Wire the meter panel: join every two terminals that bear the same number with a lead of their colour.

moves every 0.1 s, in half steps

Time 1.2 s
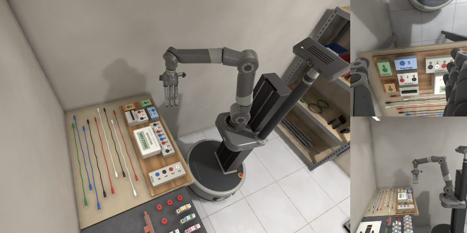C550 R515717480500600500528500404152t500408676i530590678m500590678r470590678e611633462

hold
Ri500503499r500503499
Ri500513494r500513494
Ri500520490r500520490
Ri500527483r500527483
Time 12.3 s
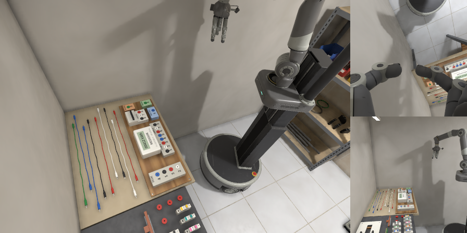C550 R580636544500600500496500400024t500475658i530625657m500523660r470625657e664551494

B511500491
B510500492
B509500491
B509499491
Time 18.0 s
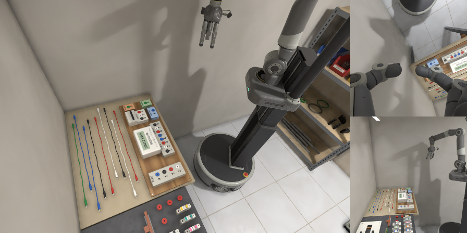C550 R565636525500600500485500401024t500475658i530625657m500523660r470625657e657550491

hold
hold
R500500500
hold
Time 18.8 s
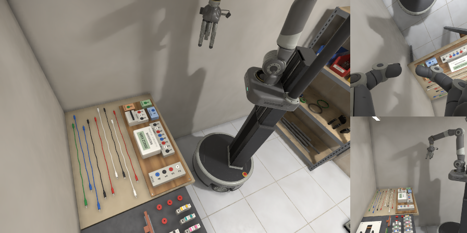C550 R563636524500600500487500401024t500475658i530625657m500523660r470625657e654550491

B542501532
B551502537
R496502498 B554502540
B553502538
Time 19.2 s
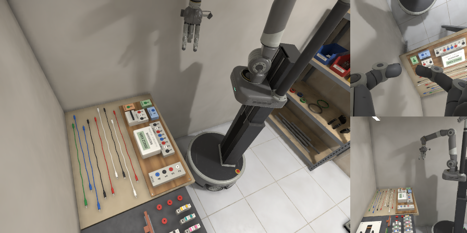C550 R537637512500600500498500400024t500475658i530625657m500523660r470625657e632550490

B547501533
B536501526
B522501517
R508496503 B509500508
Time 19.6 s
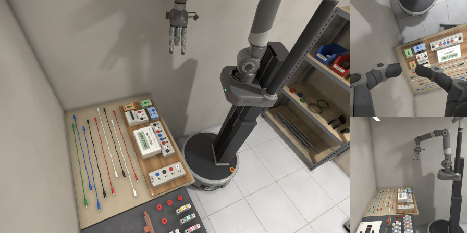C550 R518637502501600500506500400024t500475658i530625657m500523660r470625657e615550488

B509500511
B522501527
R492502497 B536502544
B547502554
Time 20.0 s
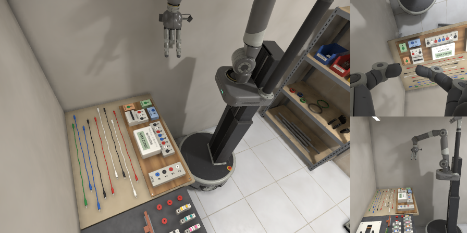C550 R507636488500600500516500401024t500475658i530625657m500523660r470625657e607550485

R495502495 B554503561
B556503566
B553503563
B548503556
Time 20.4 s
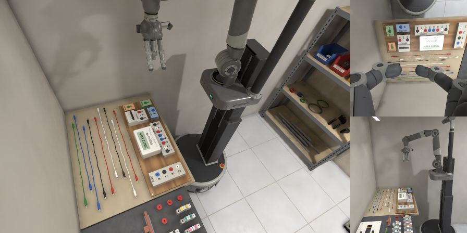C550 R487636462500600500533500406024t500475658i530625657m500523660r470625657e584550475

B539502547
B527501531
R506498506 B513501514
hold
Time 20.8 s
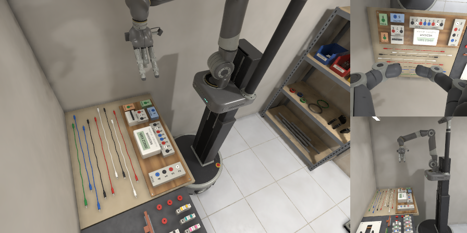C550 R478637444500600501543500410024t500475658i530625657m500523660r470625657e572550468

hold
hold
hold
hold
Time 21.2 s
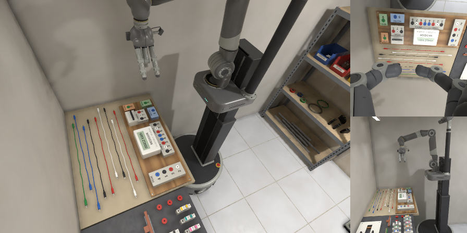C550 R478637445500600500543500410024t500475658i530625657m500523660r470625657e573550468

hold
B500500500
E490512
E468538
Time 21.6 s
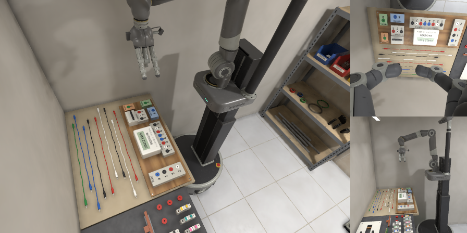C550 R478636445500600500543500410024t500475658i530625657m500523660r470625657e573550468

E444567
E429584
E432581
E452557
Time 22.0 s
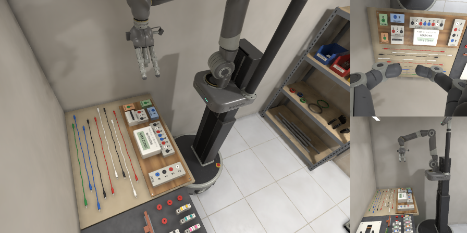C550 R478636445500600500543500410024t500475658i530625657m500523660r470625657e573550468

hold
hold
hold
hold
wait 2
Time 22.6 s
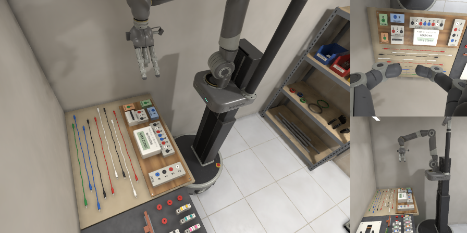C550 R478636445500600500543500410024t500475658i530625657m500523660r470625657e573550468

R500500488507504507500
R498502473514510516500
R497508457520512528500
R495518444522512536500
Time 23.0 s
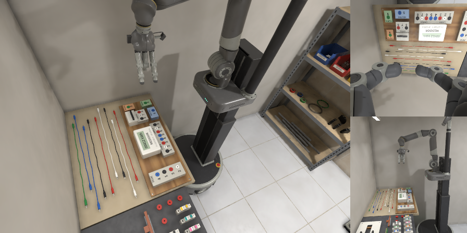C550 R478637440489599510536513408024t500475658i530625657m500523660r470625657e576549468

R495526430520508540500
R492532424515504543500
R491538419511500544500
R492540416505494543500
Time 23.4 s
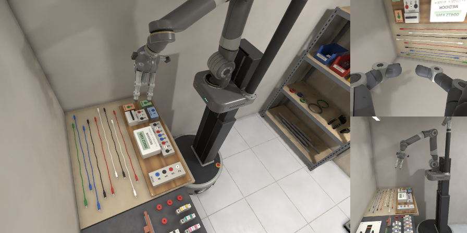C550 R475644425460588523524535409024t500475658i530625657m500523660r470625657e577550465

R492542416497486540500
R491546417494480538500
R491548419491474533500
R489550419486470526500
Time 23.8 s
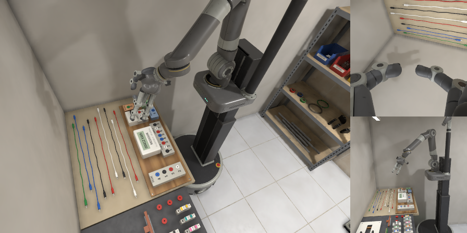C550 R473652408436575516524539411024t500475658i530625657m500523660r470625657e571550461

R488552423483468517500
R488554425484464512500
R488556427483462505500
R488558427484462497500
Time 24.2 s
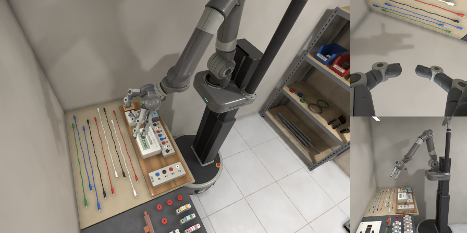C550 R470664390427567491541533415024t500475658i530625657m500523660r470625657e563552456

R487558431485462491500
R485560433488464486500
R484564437493464481500
R483564441496466477500
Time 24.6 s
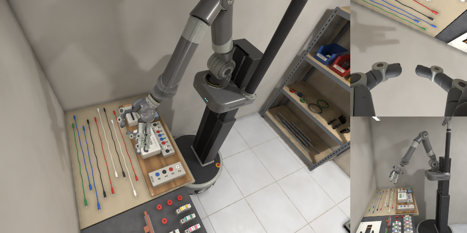C550 R467679372441572464567519429024t500475658i530625657m500523660r470625657e549557451

R487550457497476481500
R490532474500486488500
R495522483502490490500
R497522481502492490500
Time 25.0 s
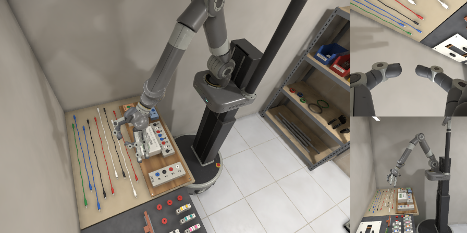C550 R465688365455578457578511438024t500475658i530625657m500523660r470625657e541562445

R493522481500492490500
R493522483502492490500
R491536478504490487500
R492558464507484481500
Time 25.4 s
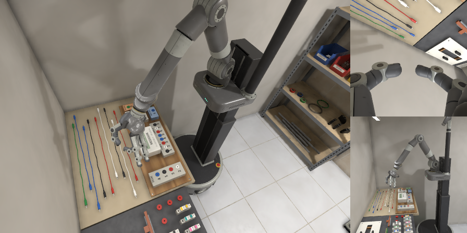C550 R464694360466583455583504444024t500475658i530625657m500523660r470625657e542566433

R488578460512484478500
R489588466514488478500
R494588475511490484500
R497580483
